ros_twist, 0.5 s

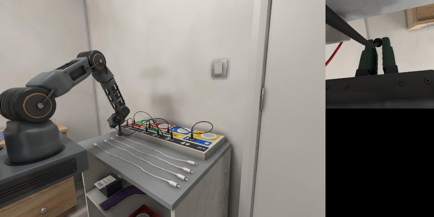R 512 295 845, 7 82 -57, -100 8 -1, 12. Base. Camera -14 -639 1140, 74 65 -18, 66 -75 -3

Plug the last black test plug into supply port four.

twist: {linear: {x: 0.006, y: -0.071, z: 0.071}, angular: {x: -0.21, y: -0.20, z: 0.21}}
gripper: {position: 0.000}
cmd_vel: {linear: {x: 0.000, y: 0.000}, angular: {z: 0.000}}
